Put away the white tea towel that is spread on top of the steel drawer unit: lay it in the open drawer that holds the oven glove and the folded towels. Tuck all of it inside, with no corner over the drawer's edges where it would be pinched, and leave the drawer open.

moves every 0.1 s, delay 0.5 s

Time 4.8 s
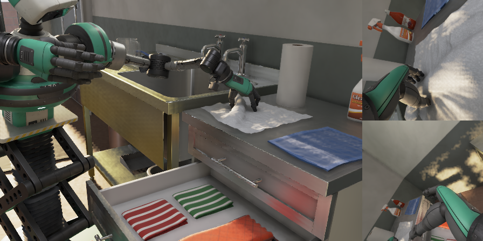C520 R451528429582513556554512417096t515488623i521606624m504606625r487607622l472604602e357593415 L557588541515589543402507521049t512478626i523409628m503418625r484417625l468418611e476563593

Lt496500500m501508498r501511496l502503500
Lt494509504m501508498r501511495l501502499
Lt494512505m500508498r501511495l501502499
R500497501e495495497 L498505501m500508498r502510494l500501500
R500491501e485482491 L498498501t498504501m500508497r502509494l501503499e498498498
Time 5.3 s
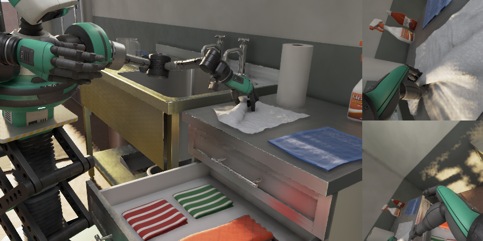C520 R451528429582513556554512417096t515488623i521606624m504606625r487607622l472604602e357593415 L558588541516589543403508521001t526442617i523416629m504436621r487439621l470437613e476563593

R499482502e476468488 L498489501500500502500t499502501m501508497e497494496
R498476501499500499500e474460490 L499479501i501506500m501508497l501501499e496489494
R497471501e477457491 L499471501m500507497l501502499e496485493
R499474500e482460494 L499473500l501503499e496485493
R500476500e485463496 L500476500e496484494
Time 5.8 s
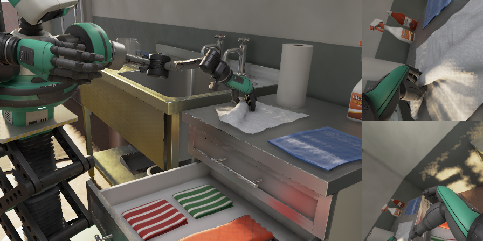C520 R451526429582513556554512417096t515488623i521606624m504606625r487607622l472604602e354590413 L557588541516589543402507521003t520452621i524421629m504448618r489455612l471439612e476562593

R501480500e487467499 L501479500l501503499e496484495
R500480500e488469500 L500480500l501502499e496484495
R500480499e489470501 L500480500l501502499e496484495
R500480499e490471501 L500481500l501502499e495483495
R500481500e490470501 L500480500l501502499e496483495
